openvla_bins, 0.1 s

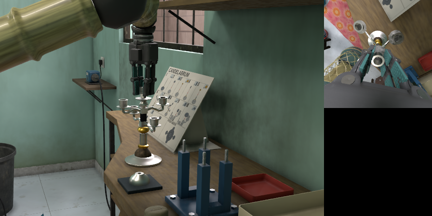R -59 -60 1282, -1 98 20, 84 11 -54, 26. Camera 1259, 1 -98 -20

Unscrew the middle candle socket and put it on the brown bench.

128 128 128 128 165 136 86
